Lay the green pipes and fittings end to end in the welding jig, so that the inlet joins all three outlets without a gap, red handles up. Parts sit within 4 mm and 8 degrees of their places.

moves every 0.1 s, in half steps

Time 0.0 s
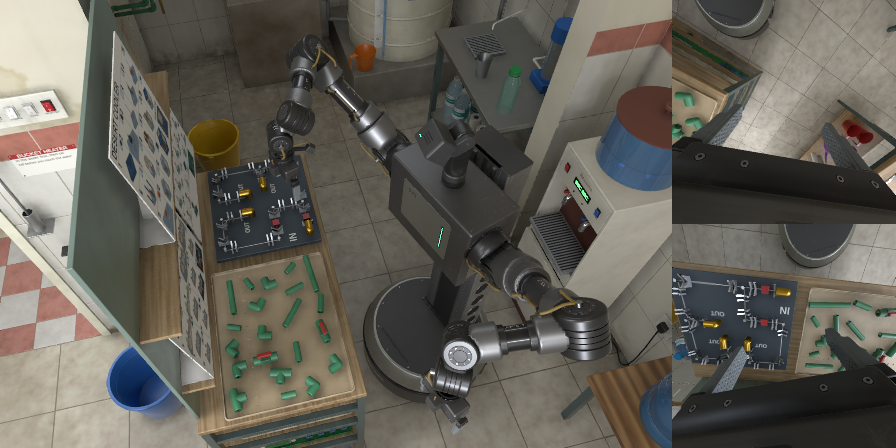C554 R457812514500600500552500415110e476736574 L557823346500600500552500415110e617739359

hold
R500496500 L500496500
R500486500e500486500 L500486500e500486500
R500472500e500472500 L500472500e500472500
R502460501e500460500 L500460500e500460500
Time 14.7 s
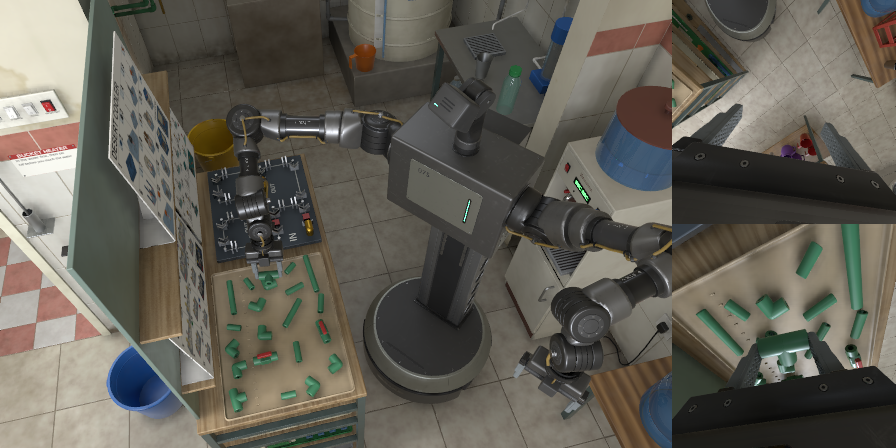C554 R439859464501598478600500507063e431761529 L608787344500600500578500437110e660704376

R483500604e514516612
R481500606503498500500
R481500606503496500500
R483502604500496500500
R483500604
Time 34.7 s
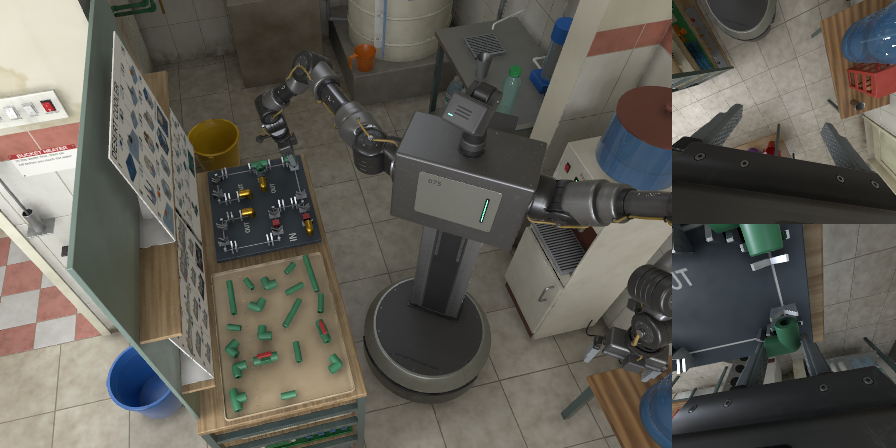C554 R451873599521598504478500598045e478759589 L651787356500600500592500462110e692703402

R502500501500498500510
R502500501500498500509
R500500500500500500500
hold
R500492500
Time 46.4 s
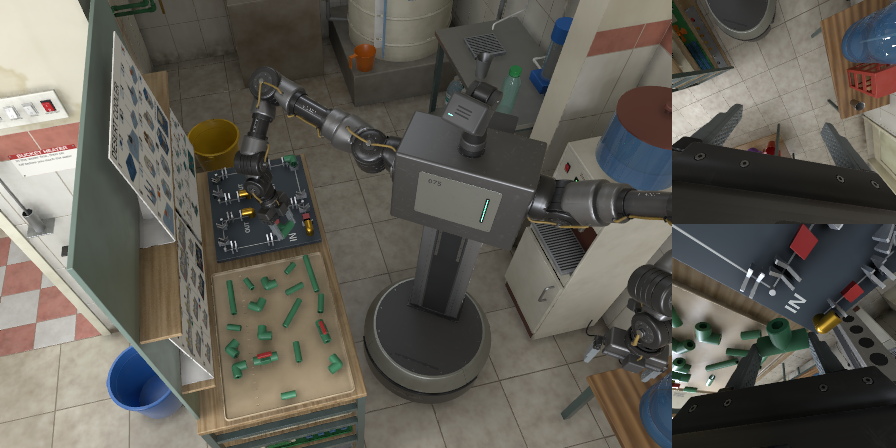C554 R452859507533593482547501589063e447754563 L651787356500600500592500462110e692703402

R517500578503464500500e517482518
R518500580502462501500e519476519
R519500579500462500500e518478516
R519500579500462500500e518478516
R519500579500462500500
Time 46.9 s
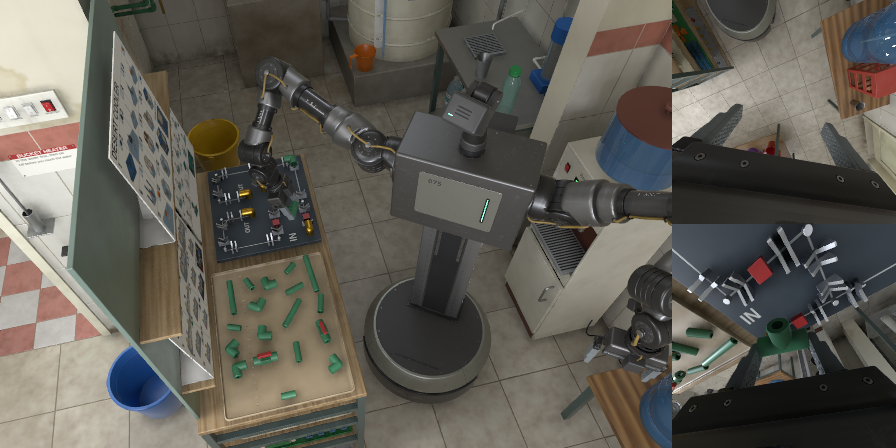C554 R457859529537593495513500599063e452748568 L651787356500600500592500462110e692703402

R518500580500462500500
R517500578500464500500
R516500572502466501500
R515508561502472501500
R511516546500478500500e505504506
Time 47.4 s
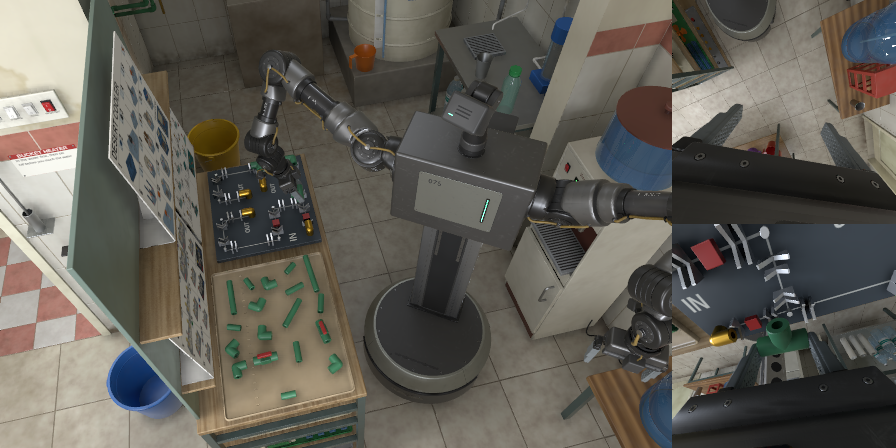C554 R462860547537593506483500599063e456743570 L651787356500600500592500462110e692703402

R504524528500486500500
R502530514
R501526506500498500500
R499516502
R500508500
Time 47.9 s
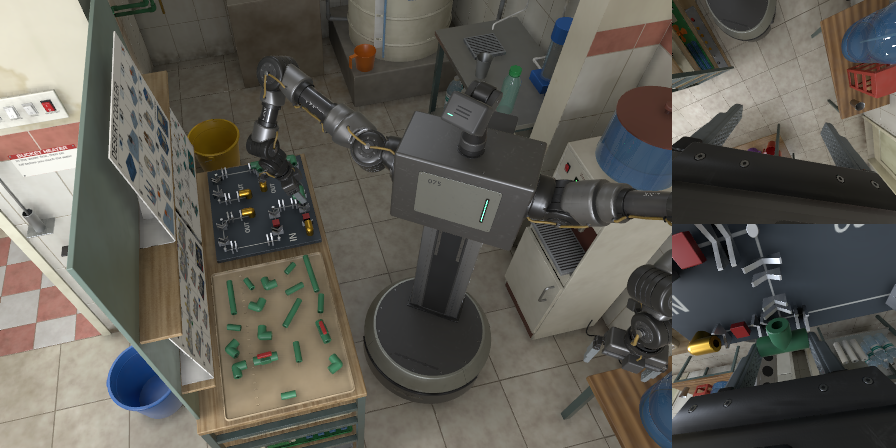C554 R462866550537593508478501598063e454747569 L651787356500600500592500462110e692703402

hold
hold
hold
R501502498503500500500
R503508500
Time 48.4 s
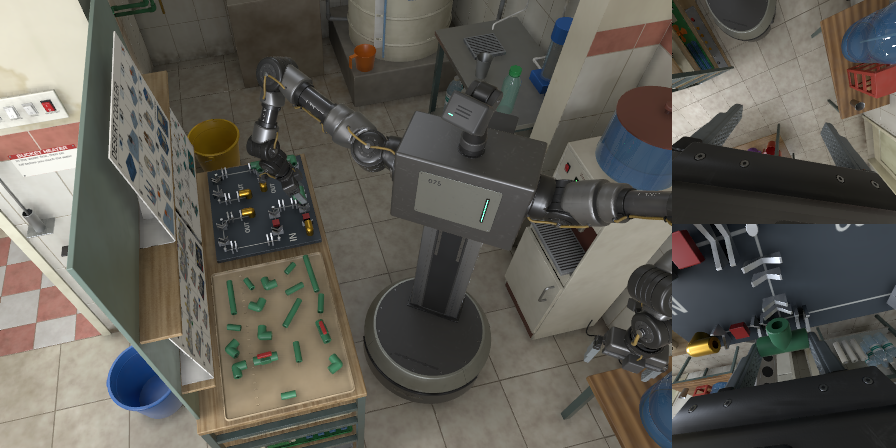C554 R463867550537593509478500598063e453747569 L651787356500600500592500462110e692703402

R502514501
R500518500
R500520500
R499520502
R500516500
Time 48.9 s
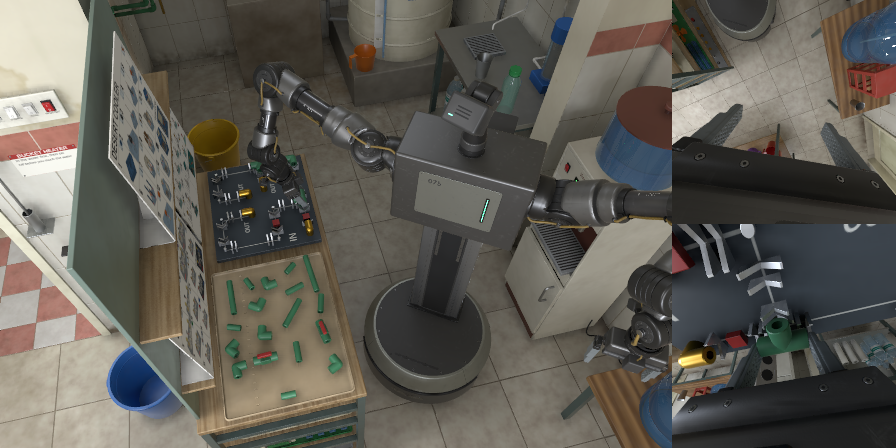C554 R463872550537593509478499598063e451750567 L651787356500600500592500462110e692703402

R500510500
R500504500
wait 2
R500500500500500500510
R500500500500500500509
hold
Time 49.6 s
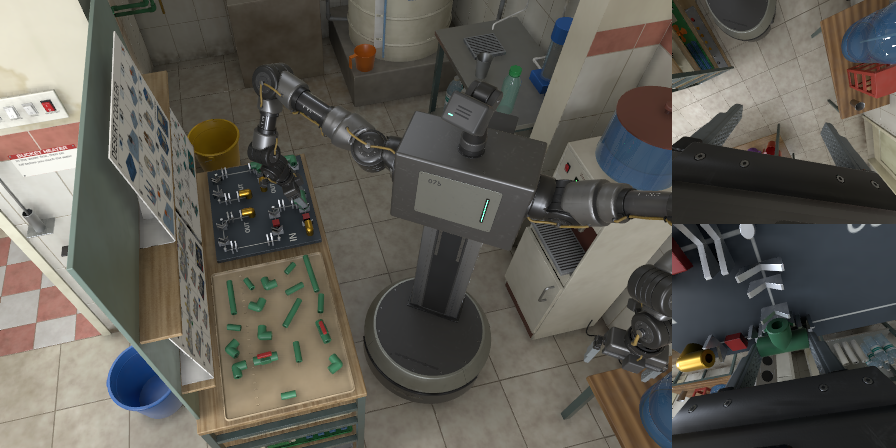C554 R463873550537593509478499598068e450751566 L651787356500600500592500462110e692703402

hold
R500498500
R500488500
R500474500
R501454498500498500500
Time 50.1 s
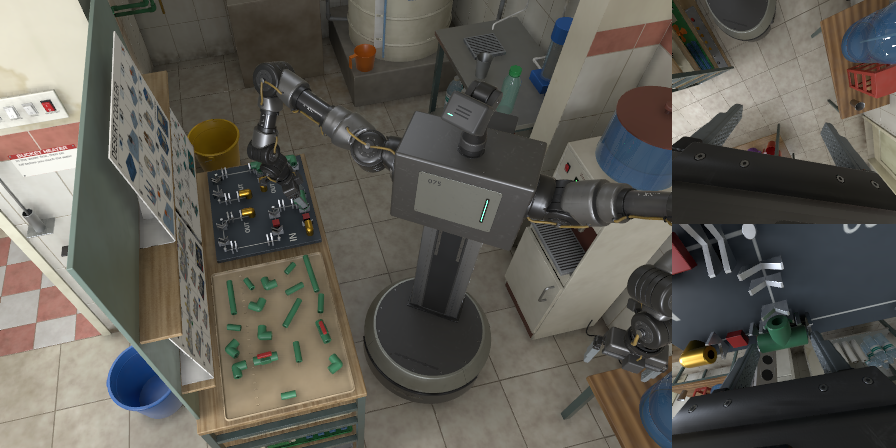C554 R463870550537593509478499598072e451749567 L651787356500600500592500462110e692703402

R499440494499496502500e531464523
R498446486499490504500
R495464474497484508489
R490484463496478509500
R486496452496474512500
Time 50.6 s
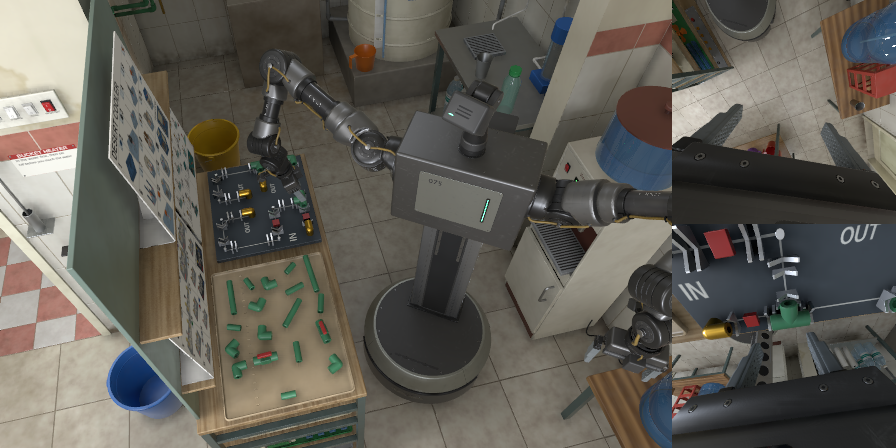C554 R461859545530595511467500594061e455742570 L651787356500600500592500462110e692703402

R485500446494470515500
R486500445491468516500
R486500445490468513500
R486500445490468513500
R484500444489468514500e486520489
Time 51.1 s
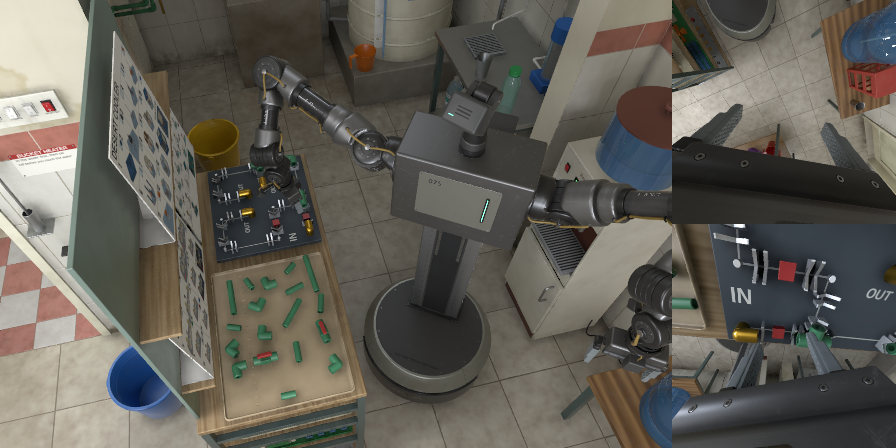C554 R457859531514598511442500581061e450745565 L651787356500600500592500462110e692703402

R484500444489468514500
R485500446488468513500
R485500446486468512500
R485500446486468509500
R486500445486468509500
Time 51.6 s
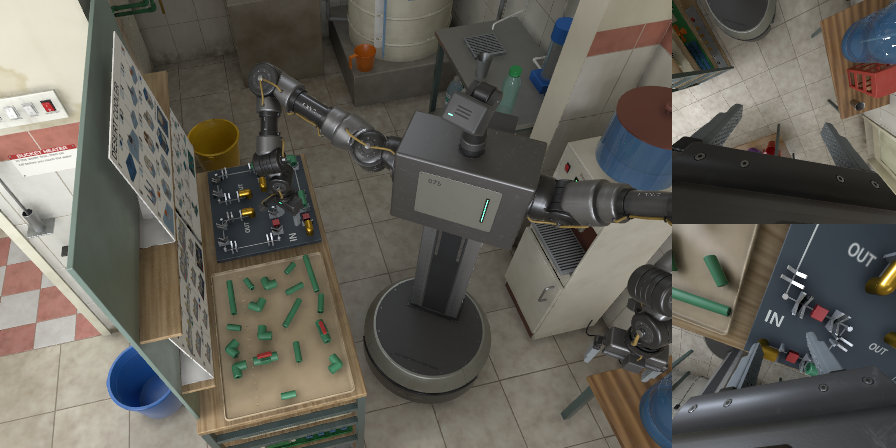C554 R453859516501600501420500560061e447750562 L651787356500600500592500462110e692703402

R486500445486468509500
R485500446484468508500
R484500444484468508500
R486500445482468507500e497516498
R485500446484468505500e499518502
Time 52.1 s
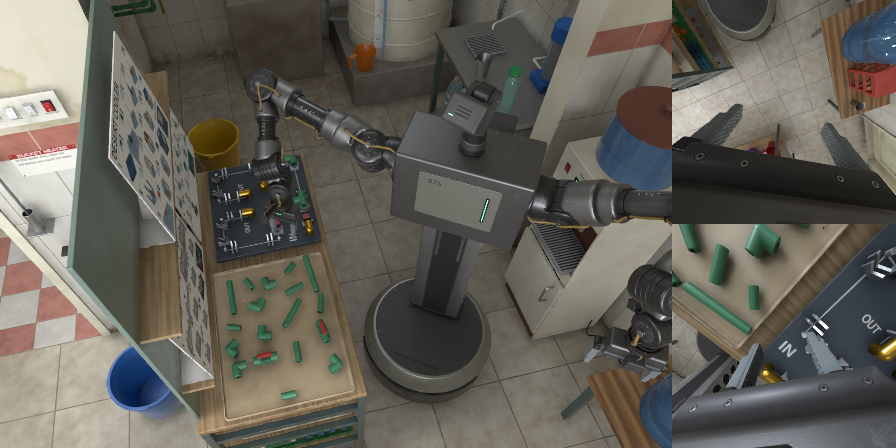C554 R449859501495599486406500533061e445753560 L651787356500600500592500462110e692703402

R485498446482468504500
R484498444483470502500
R485500446483470502500
R483500445482468501500
R485500446482468501500
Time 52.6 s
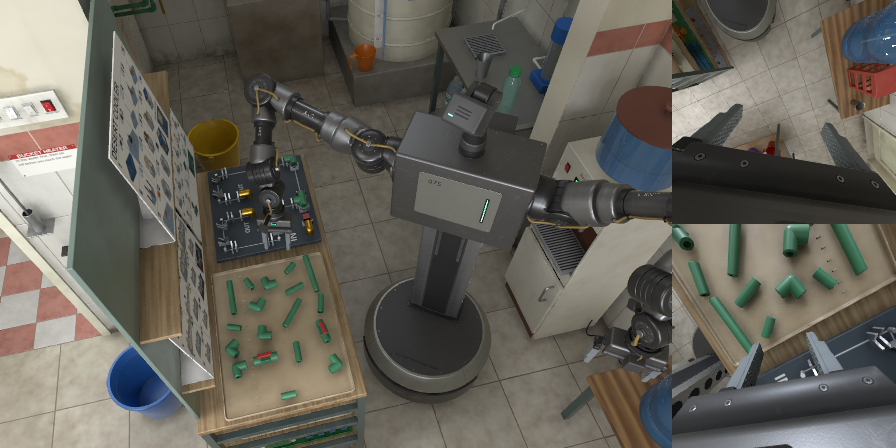C554 R444859486499595470400500504061e443757558 L651787356500600500592500462110e692704402

R486498445481468499500
R486500445482468497500
R484506444482468497500
R486514445482468497500
R485528449485470496500
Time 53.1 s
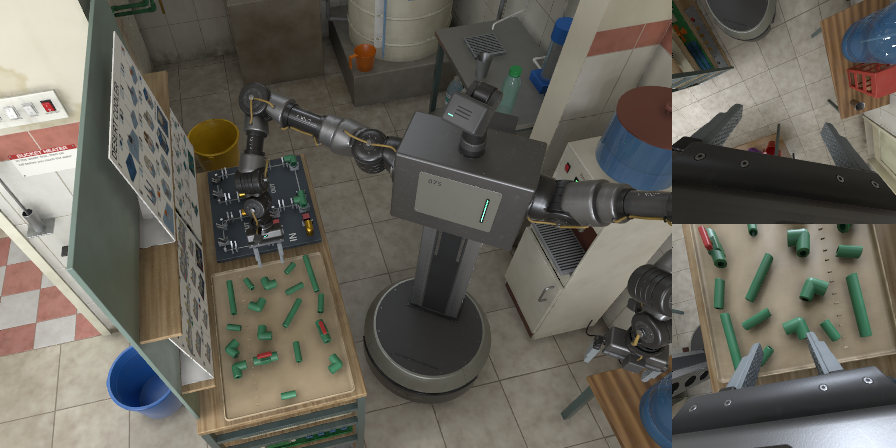C554 R440860472512589456403500474061e439761552 L651787356500600500592500462110e692704402

R488540456486474495500
R491546468490480497500
R494544478494488498500
R497532488496494499500
R499520494
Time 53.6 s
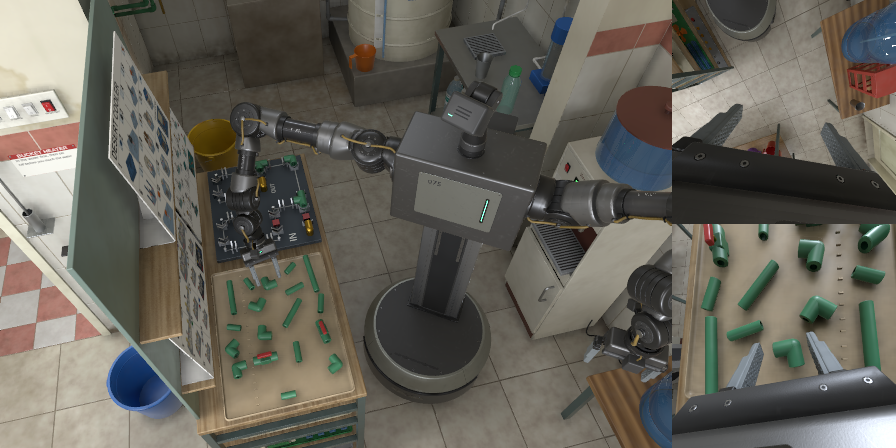C554 R438871463522585452409500459061e433767540 L651787356500600500592500462110e692704402

R499508502500500500500
hold
hold
hold
R503510500
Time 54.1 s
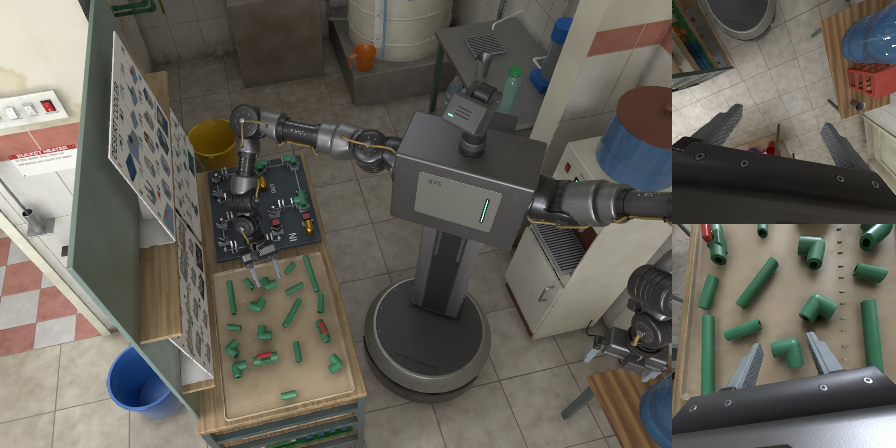C554 R438872464522585452409500459061e433767540 L651787356500600500592500462110e692704402

R503520500
R501526498
R500528500
R500526500
R500520500
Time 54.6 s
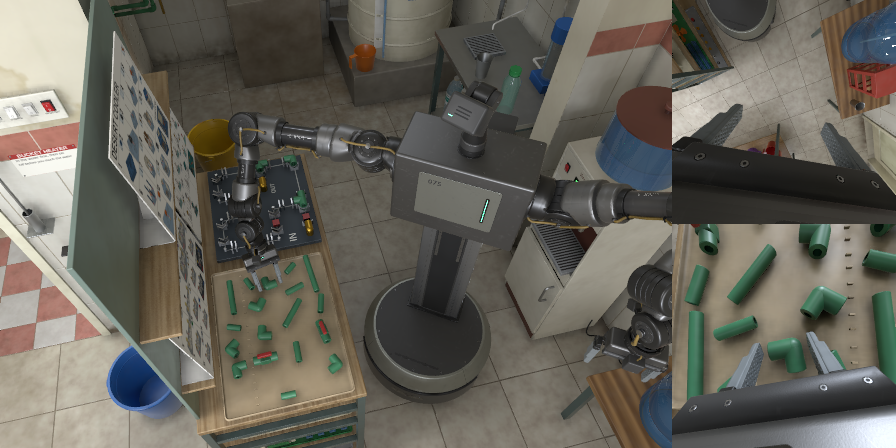C554 R438879463522585452409500459061e431770536 L651787356500600500592500462110e692704402

R500512500
R502508501
hold
hold
hold
R500498500500500500478
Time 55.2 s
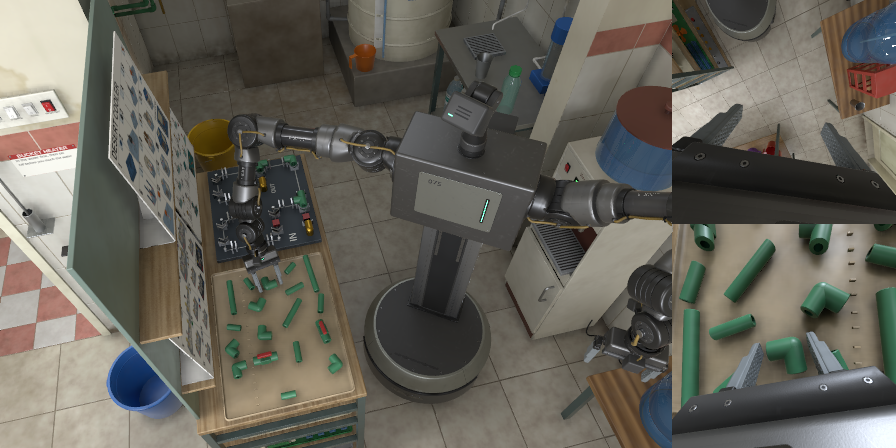C554 R438880463522585452409500459061e431771535 L651787356500600500592500462110e692704402

hold
R500500500
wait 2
R500500500500500500492
R500494500
R500484500
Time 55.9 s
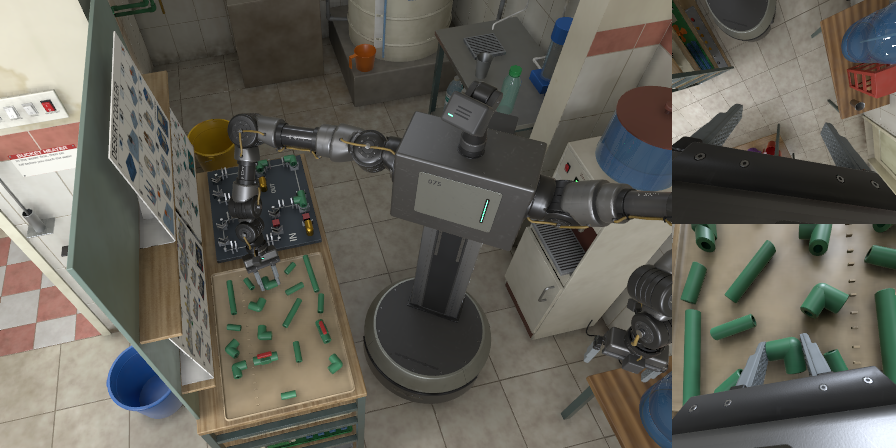C554 R438879463522585452409500459044e431771535 L651787356500600500592500462110e692704402

R499462502
R496438505500502500500
R492426517500508500500
R485424531500514500500e529466569
R474438548500520500500e536470572
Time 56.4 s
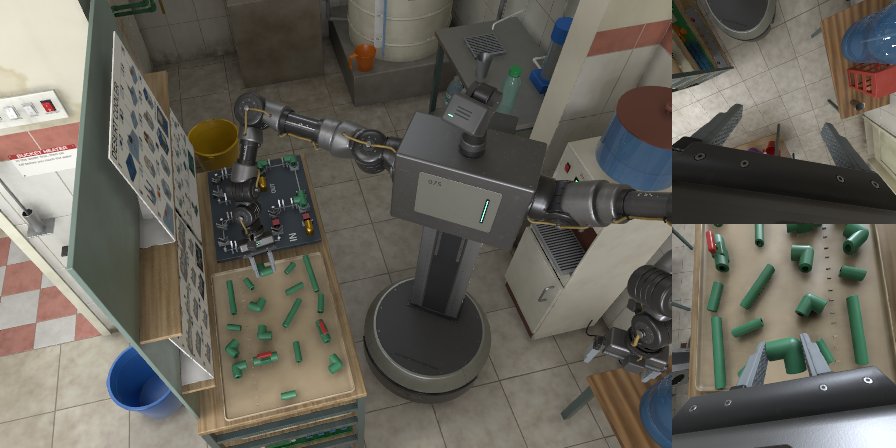C554 R435862468518585450406500466044e436763547 L651787356500600500592500462110e692704402

R465460564498526499500
R461482576498532499500
R456494582500536500500
R455498584500536500500
R455500584500536500500e540486550
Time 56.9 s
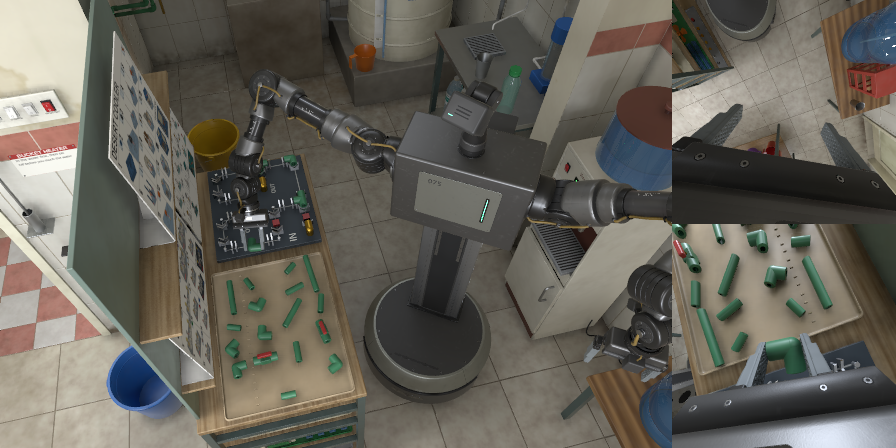C554 R424859489502585447400500496044e447756563 L651787356500600500592500462110e692703402

R455500584500536500500e541492548
R456500582500536500500e537490540
R455500584502536501500e537492537
R455500584502536501500
R455500584500536500500
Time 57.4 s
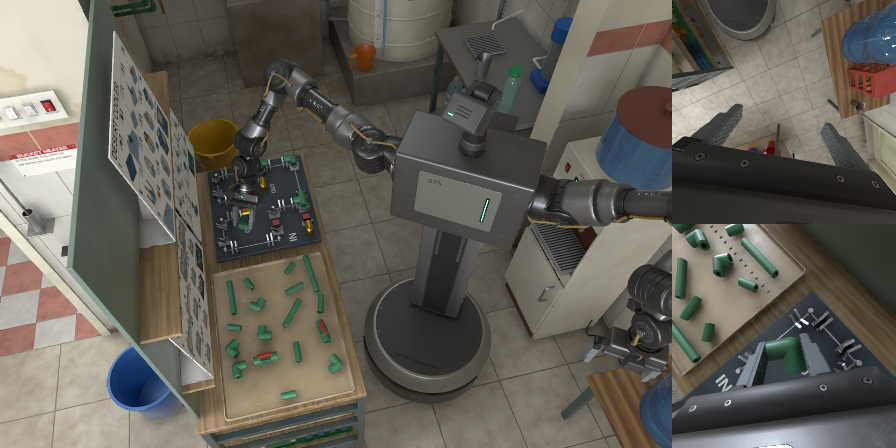C554 R413859512484585449405500530044e457754574 L651787356500600500592500462110e692703402

R455500584500536500500
R454498583500536500500
R455500584500538500500e528508523
R455500584502536501500e526512522
R455500584502536501500
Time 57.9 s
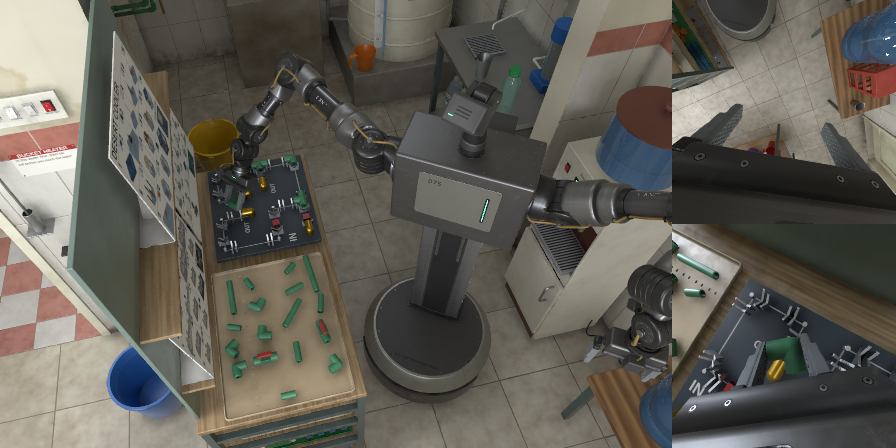C554 R401859535469585457420500560044e465755580 L651787356500600500592500462110e692703402

R454500585500536500500
R456500582500536500500
R455500584502536501500
R455500584502536501500
R455500584500538500500
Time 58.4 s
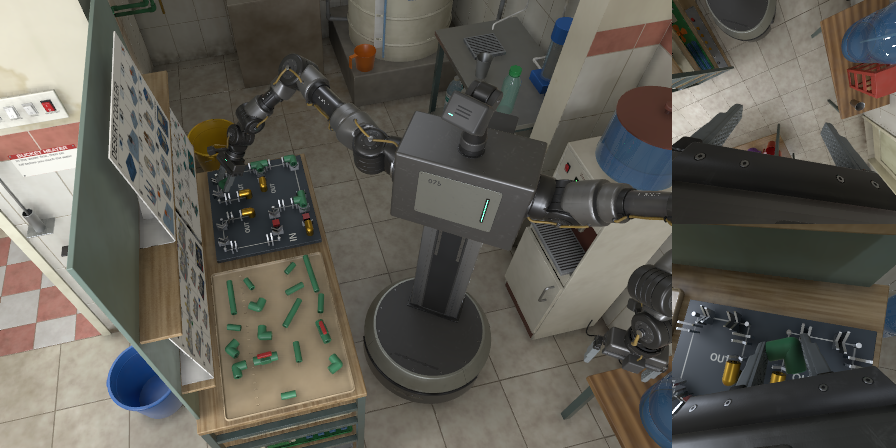C554 R389859558456585470444500583044e468758583 L651787356500600500592500462110e692703402

R456500582500536500500
R455498581502536501500e499522502
R457500578502534501500
R463506570502530501500
R472514554502524501500
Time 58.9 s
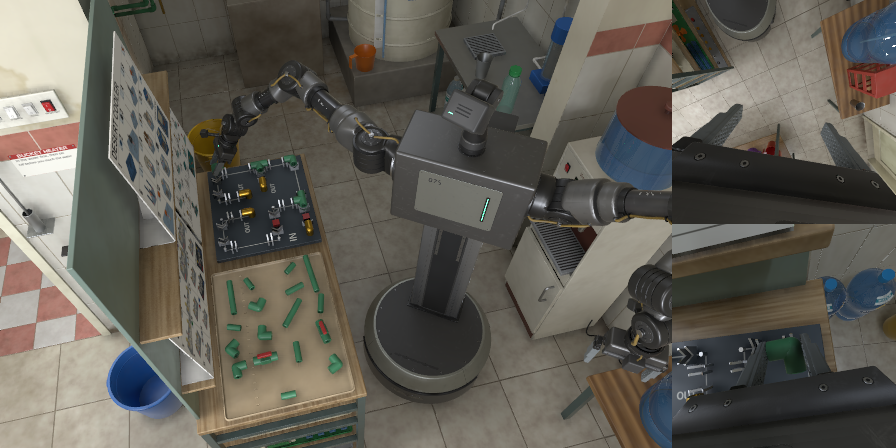C554 R378860578449585485472500596044e466764582 L651787356500600500592500462110e692703402

R480520537502518501500
R487528520500510500500
R494528508
R499520502
R500510500
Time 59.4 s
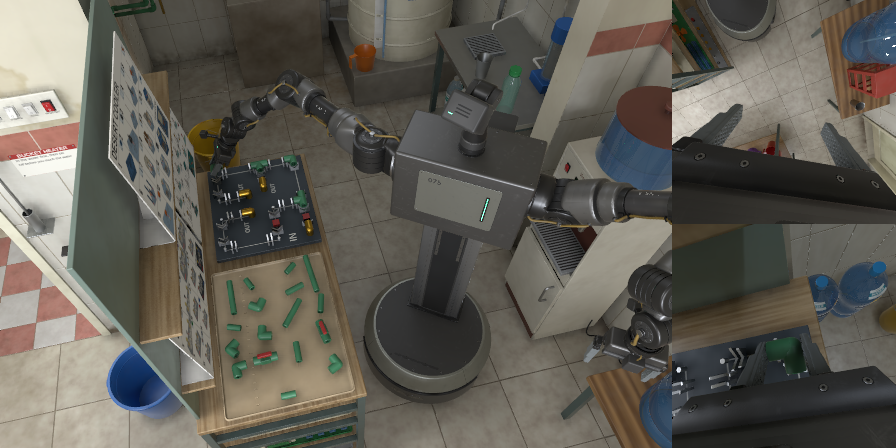C554 R376866582448585488478500598044e464770580 L651787356500600500592500462110e692703402

hold
R501500498
hold
hold
R500504500
R500508500501502498500
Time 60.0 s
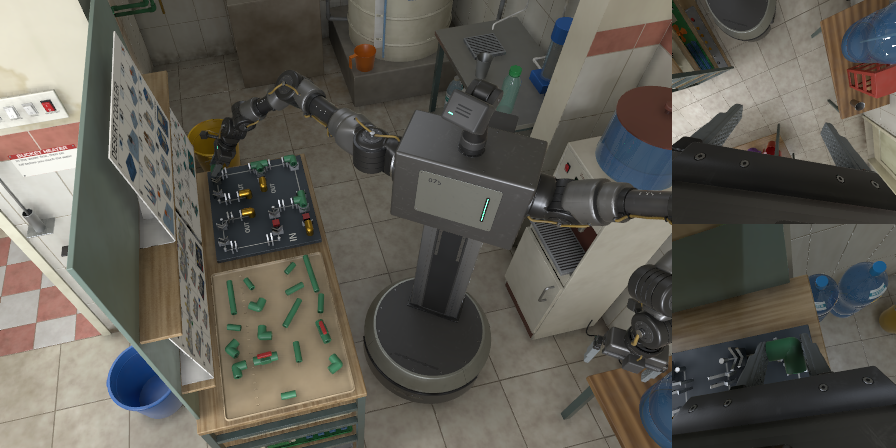C554 R376867582448585488478500598044e464771580 L651787356500600500592500462110e692703402

R498514499
R498520499
R499522502
R502520501e504526501
R502516501e506524502
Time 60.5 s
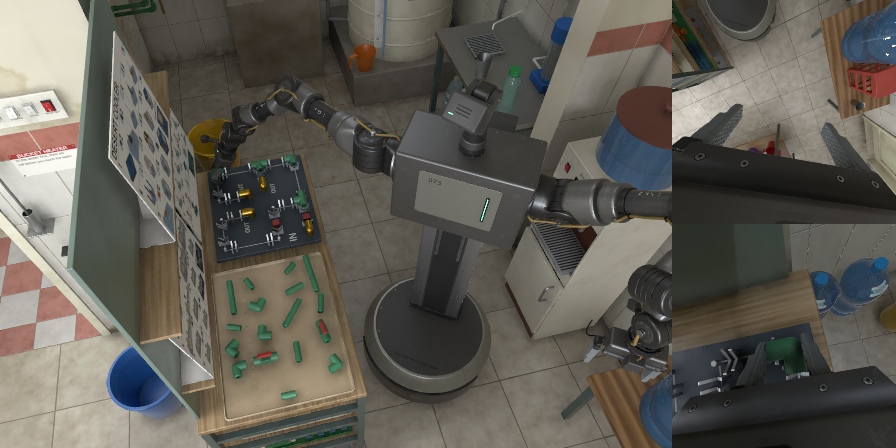C554 R376872582449585489479500598044e463776578 L651787356500600500592500462110e692703402

R502510501e504514501
Re504508501
hold
hold
hold
R500500500500500500510
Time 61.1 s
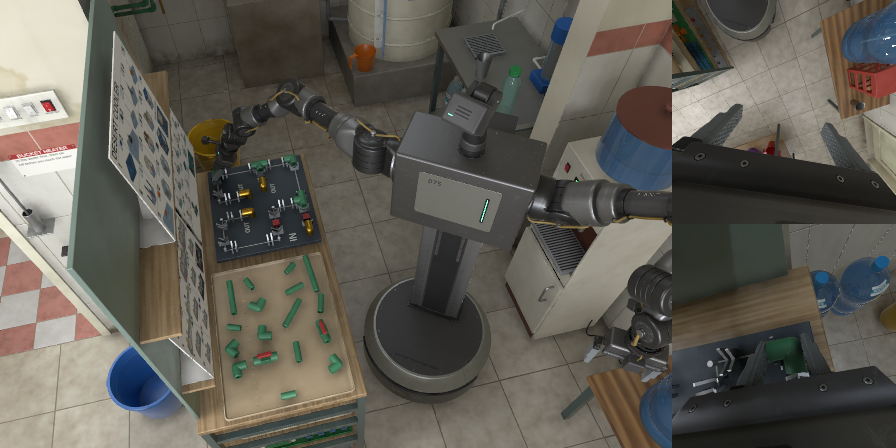C554 R376873582449585489479500598044e464778579 L651787356500600500592500462110e692703402

R500500500500500500509
hold
hold
R500494500
R500482500
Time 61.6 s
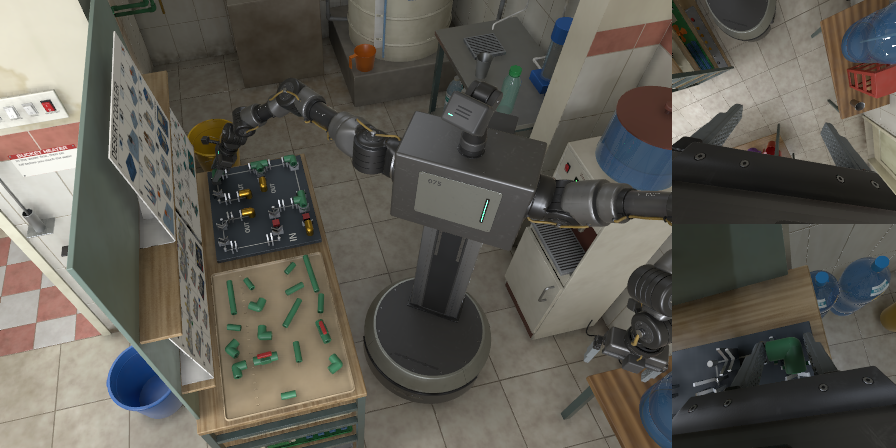C554 R376873582449585489479500598053e464778579 L651787356500600500592500462110e692703402

R502462497500498500500
R506440492
R513438480500494500500
R523454465500488500500
R536474445500482500500
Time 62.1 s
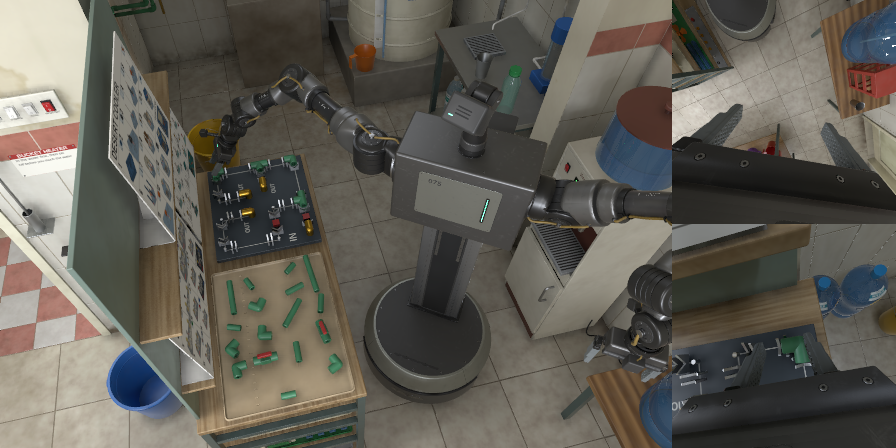C554 R379860578449585487474499597053e467766582 L651787356500600500592500462110e692703402

R546490427500478500500
R552498414500474500500
R557500410498472499500
R559502407498470499500e519488511
R558500408499470502500
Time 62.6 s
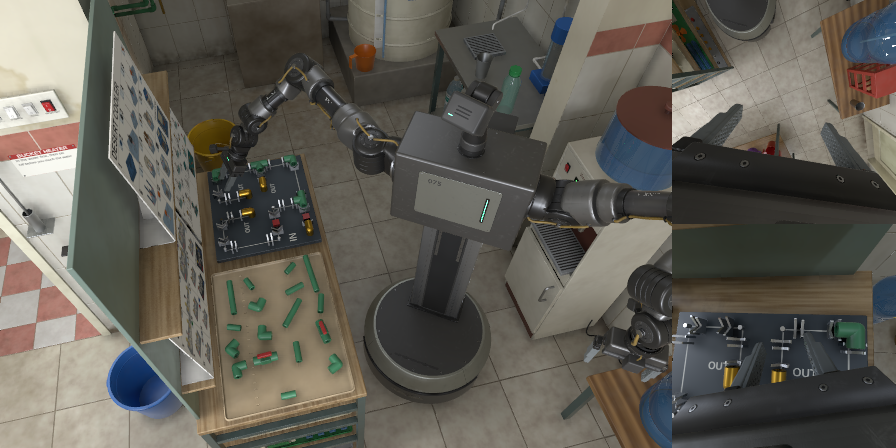C554 R393859555454585475452499588053e472760586 L651787356500600500592500462110e692703402

R559500407497470500500
R558500408498472499500
R558502408500472500500
R559500407500470500500e489500492
R558500408498470499500e488500493
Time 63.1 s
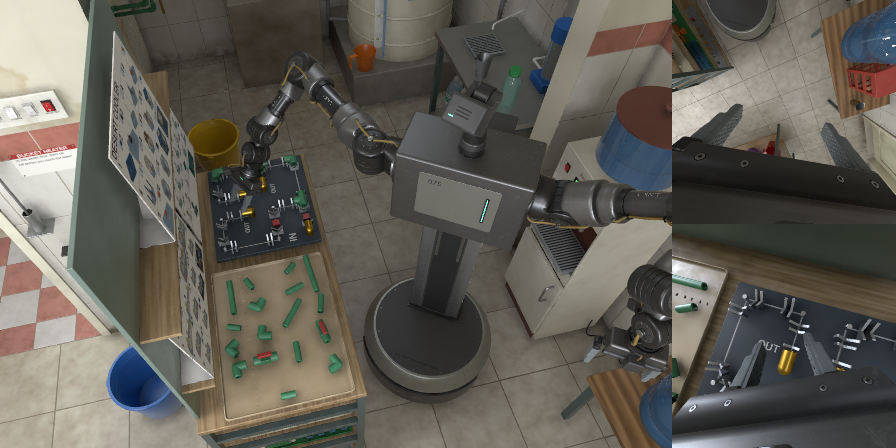C554 R408859530461585464430499572053e472758585 L651787356500600500592500462110e691704402

R559500407498472499500e478504486
R559500407500472500500e471504481
R559500407500470500500e470506480
R558498408498470499500e465510474
R558500408500472497500e461514471
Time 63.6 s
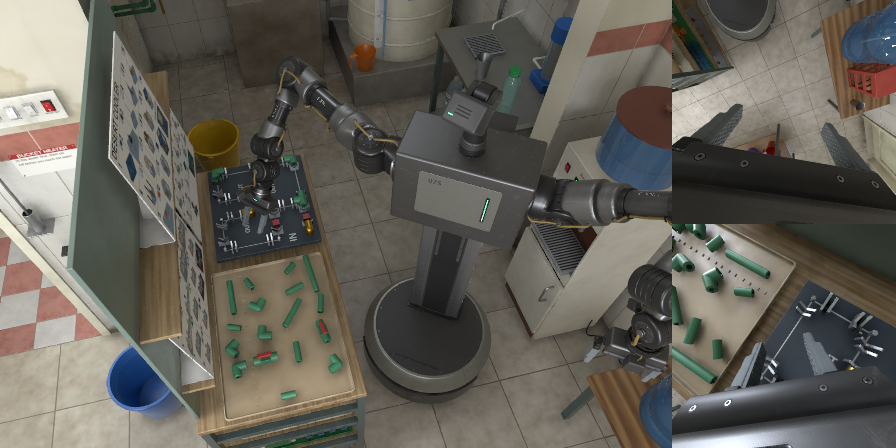C554 R423859505473585455414499551053e464759580 L651787356500600500592500462110e692703402

R559500407501472498500e455512464
R558500408500472500500
R560502410498472499500
R559500407498470499500
R559498407500470500500
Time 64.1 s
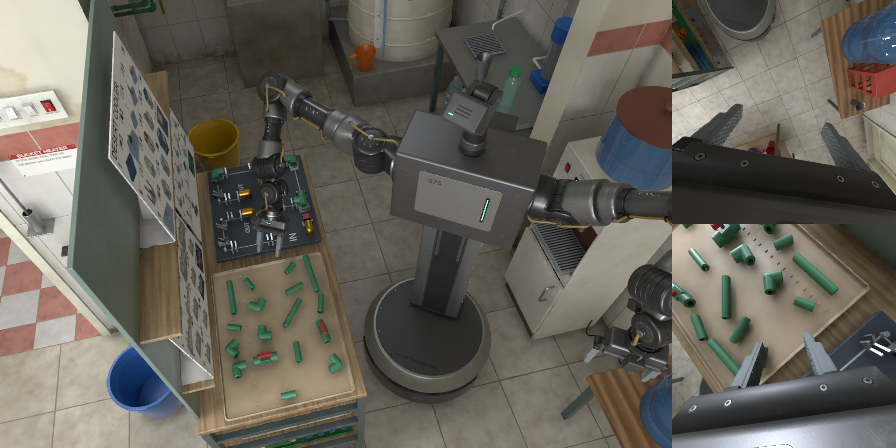C554 R439859480486585449403500526053e450763567 L651787356500600500592500462110e692703402

R560500410500472500500e442518424
R560500410500472500500e445522417
R558498408500472500500
R558498408500472500500
R559500407498470499500
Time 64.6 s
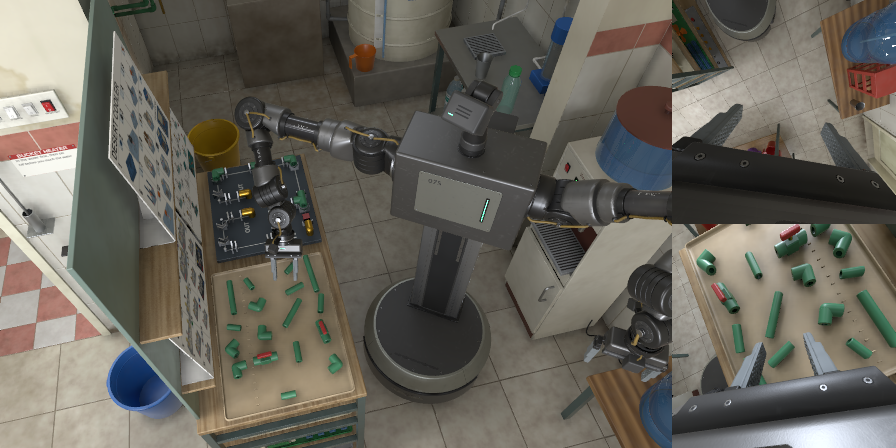C554 R454859455499585447400499500053e434768543 L651787356500600500592500462110e692703402

R559500407500470500500
R561500408501472498500
R558498408500472500500
R558498408500472500500
R558498408500472500500e493500375
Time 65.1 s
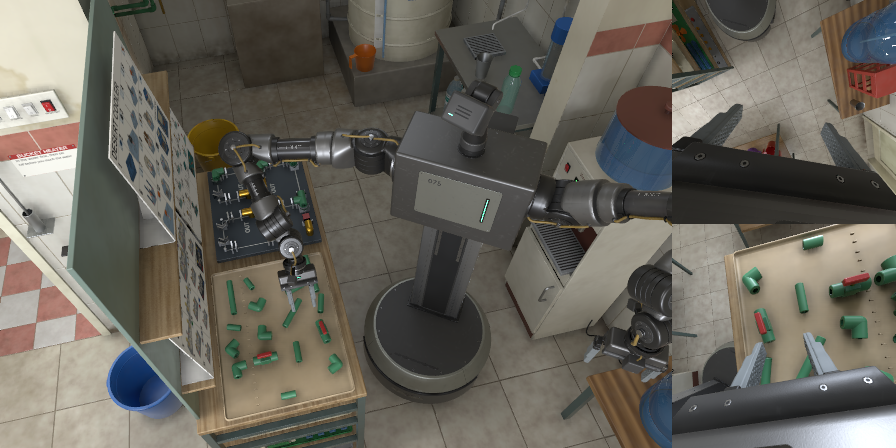C554 R470859430514585449404500473053e426771511 L651787356500600500592500462110e692703402

R560500410500472500500e501494374
R558502408500472500500
R558506408500472500500
R557516413498472499500
R552532419498474499500
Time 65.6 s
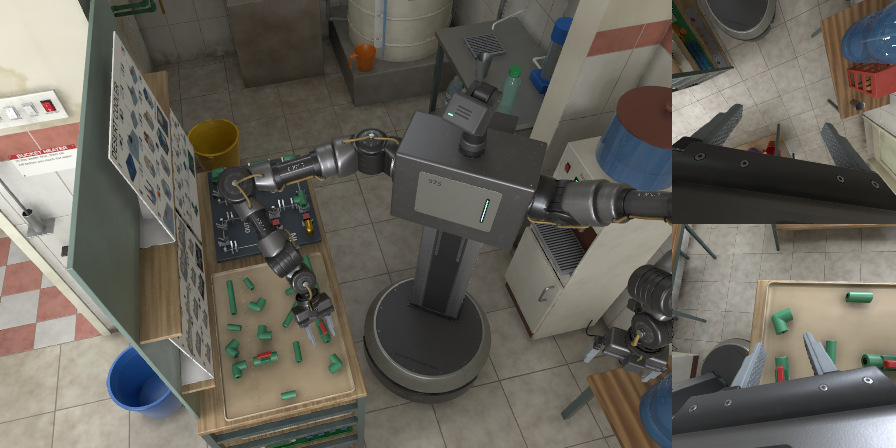C554 R485861405527585455414500449053e430772478 L651787356500600500592500462110e692703402

R543542432500480500500
R533546449500484500500
R520540470500490500500
R508528489
R501516498
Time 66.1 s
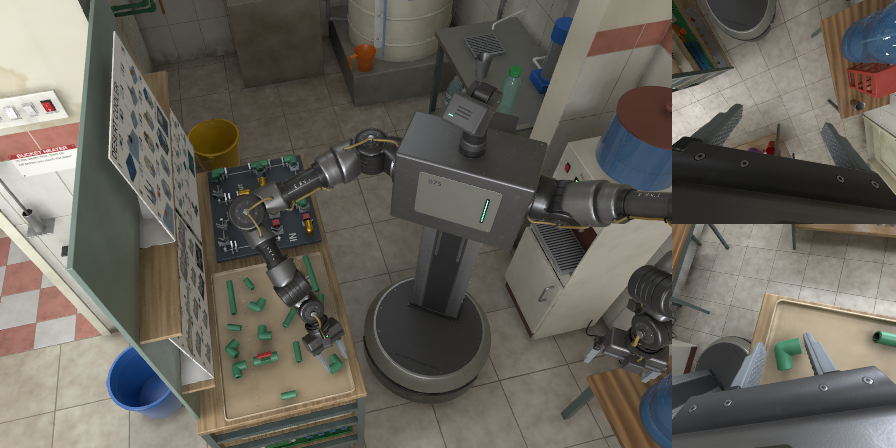C554 R493871393533585459421501438053e436779463 L651787356500600500592500462110e692703402

hold
hold
hold
hold
R500508500
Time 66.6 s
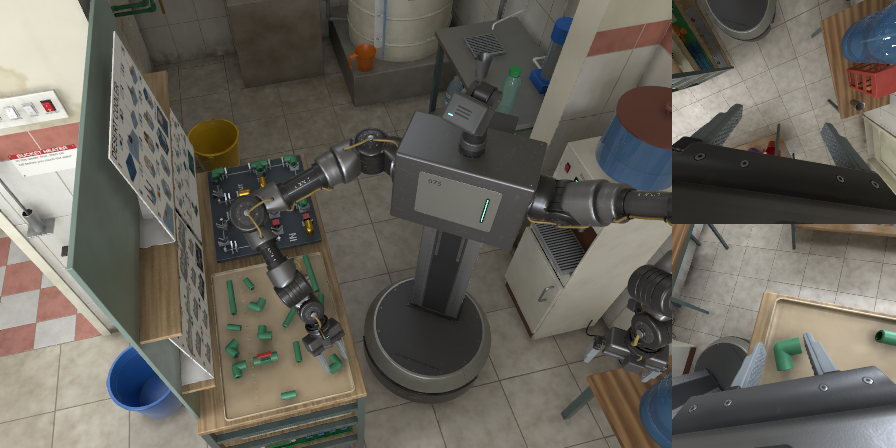C554 R493872393533585459421500439053e436779463 L651787356500600500592500462110e692703402

R500518500497498500500
R500528500
R500530500e506516495
R500524500e506508492
R500518500e504506495
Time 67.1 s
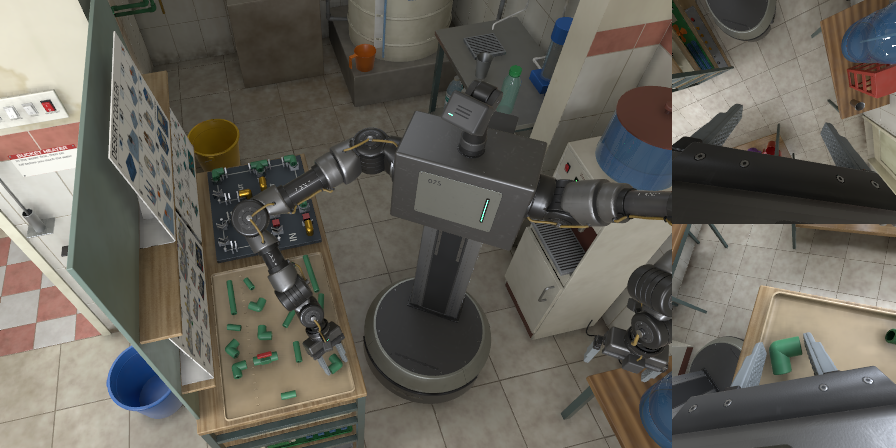C554 R493878393533585458422500438053e438783462 L651787356500600500592500462110e692703402

R500512500e503510500
R500508500e503510500
Re501502498
hold
hold
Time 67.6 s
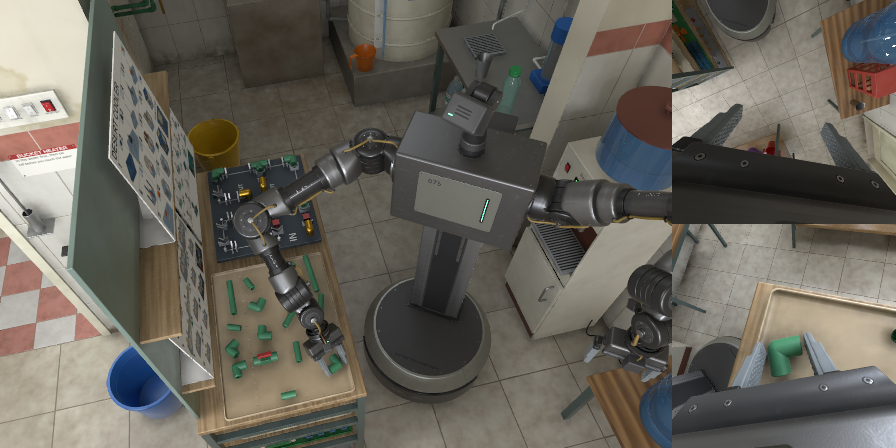C554 R493880393533585458422500438053e438784462 L651787356500600500592500462110e692703402

R502500501500500500485
hold
hold
hold
R498498499
R500488500500500500492
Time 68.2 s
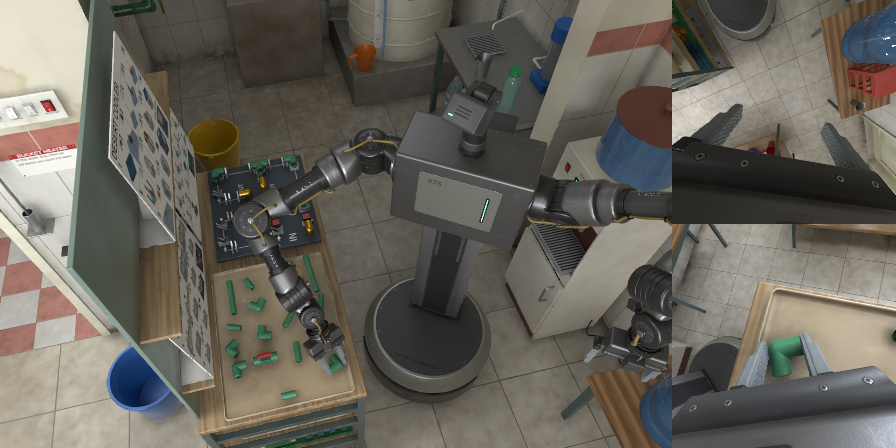C554 R493880393533585458422500438045e438784462 L651787356500600500592500462110e692703402

R500472500
R496448505500502500500
R492430511500504500500
R484422525500510500500
R472428541501514498500
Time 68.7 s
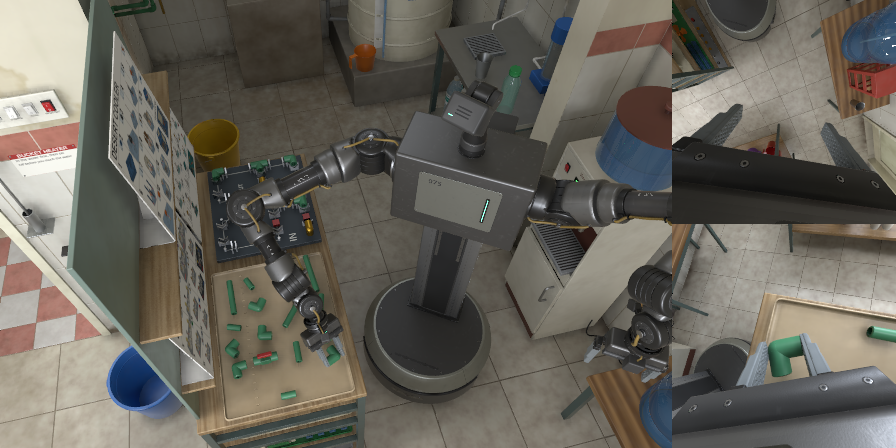C554 R491866396531584456419499441044e434776467 L651787356500600500592500462110e692703402

R458450561501520498500
R448474573500526500500
R441490583500530500500e475486598
R438498586500532500500e480490605
R440500585500532500500e484498612
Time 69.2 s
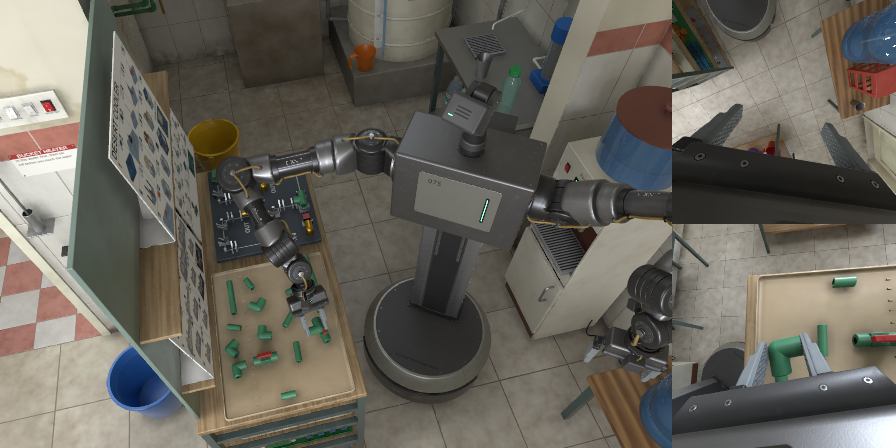C554 R477859416520584450407500462044e427770492 L651787356500600500592500462110e692703402

R440500588502532501500
R440500588503530500500
R440500588500530500500
R438502586500532500500
R437502588500532500500
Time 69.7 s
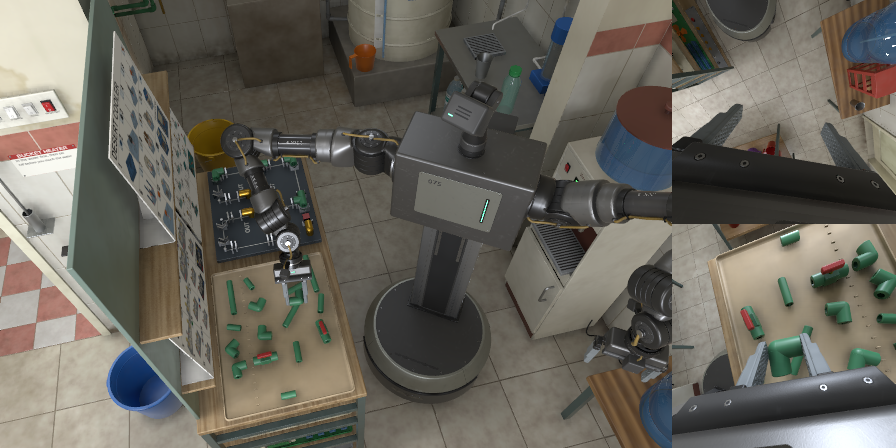C554 R461859439505585447400500491044e428770524 L651787356500600500592500462110e692704402

R441500586500530500500
R441500586500530500500
R438500586500532500500
R437500588500532500500
R437500588500532500500e550488590 Le501500498
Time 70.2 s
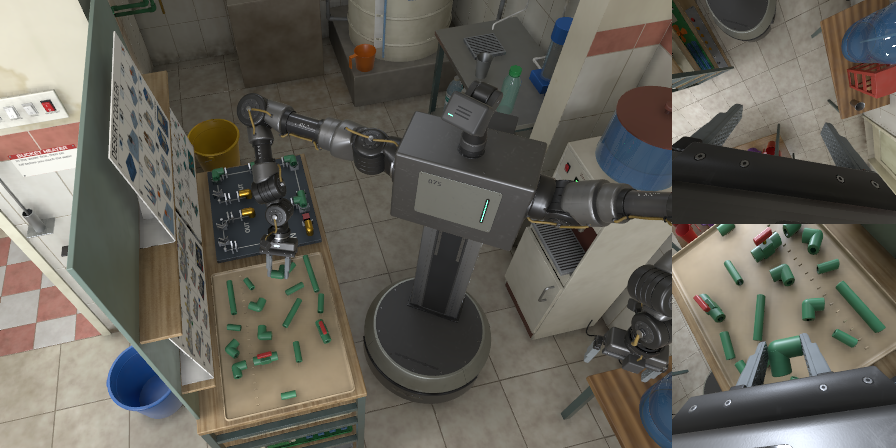C554 R445859463490585448402500520044e439766552 L651787356500600500592500462110e692704402

R438500586500532500500e555494583
R440500585500532500500
R438500586502532501500
R440500585502530501500
R438500586500532500500e544490548
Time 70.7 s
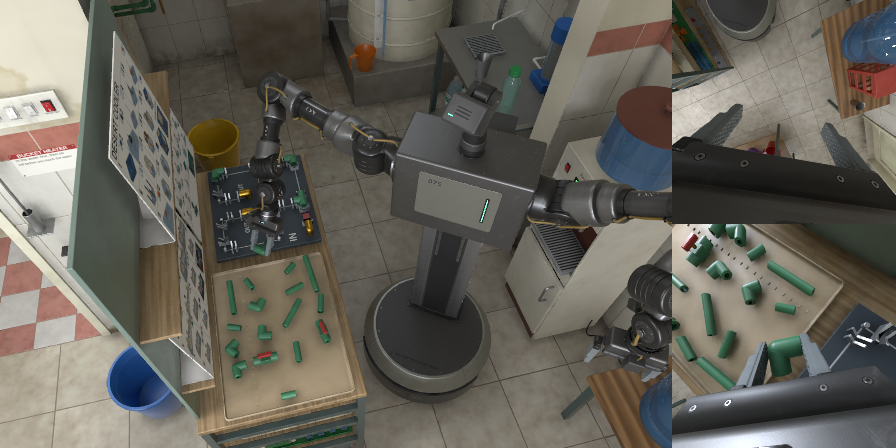C554 R429859487475585453412500547044e452762570 L651787356500600500592500462110e692704402

R438500586500532500500e543490542
R440500588500532500500e538494536
R440500588500532500500
R440500585502530501500
R438500586502532501500
